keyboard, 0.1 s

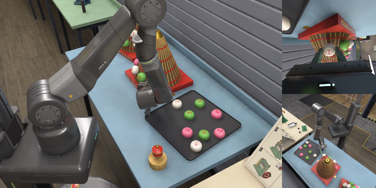R 14 765 981, 15 38 91, -99 0 16, 44. Base. Camera 864, -4 65 76, 100 6 0

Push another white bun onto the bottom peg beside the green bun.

> w2 x10
